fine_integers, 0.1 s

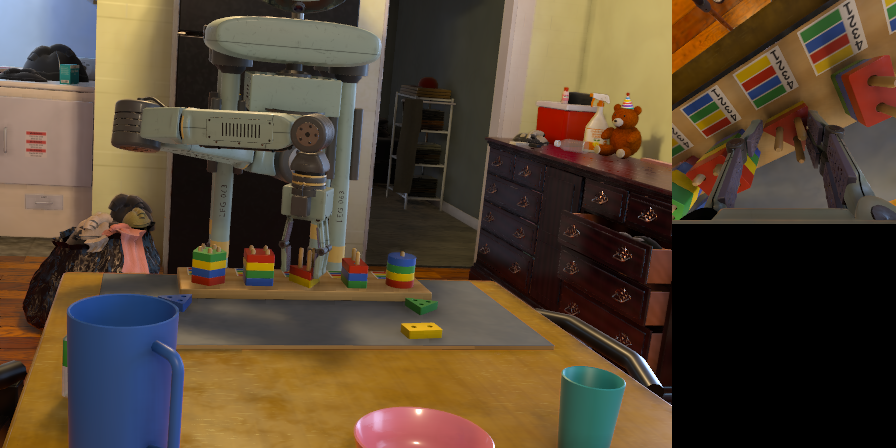R 549 -7 61, 0 0 -100, 46 89 0, 54. Base. Camera 2036 -239 451, -96 19 -20, 17 98 8
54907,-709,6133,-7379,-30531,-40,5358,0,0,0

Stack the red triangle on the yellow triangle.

54906,-709,6033,-7512,-30498,-40,6376,-4,3,0
